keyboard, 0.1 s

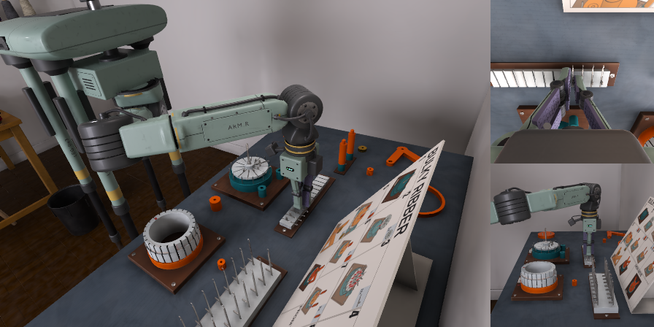R 79 474 527, -1 100 1, -61 0 -79, 6. Base. Camera 516, -6 55 83, 99 11 0

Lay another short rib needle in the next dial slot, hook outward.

> f1 z2
